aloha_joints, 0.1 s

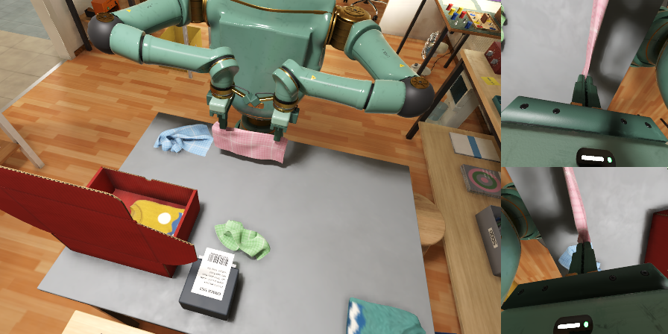R joints 102 26 -101 130 115 -97 42, 330 -70 169, 1 1 -100, 100 1 1, 2. L joints 97 35 -96 134 116 -103 41, 330 108 169, 1 -1 -100, -100 0 -1, 2. Torso joints 307. Base. Camera 951 135 784, -61 -10 -79, -24 97 6
[1.686, 0.614, -1.676, 2.339, 2.019, -1.805, 0.720, 0.02, 1.779, 0.459, -1.759, 2.266, 2.007, -1.686, 0.735, 0.02, 0.307, 0.000, 0.000, 0.000]

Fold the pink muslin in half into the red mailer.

[1.687, 0.614, -1.678, 2.338, 2.021, -1.808, 0.721, 0.00, 1.780, 0.458, -1.762, 2.265, 2.009, -1.689, 0.736, 0.00, 0.307, 0.000, 0.000, 0.000]
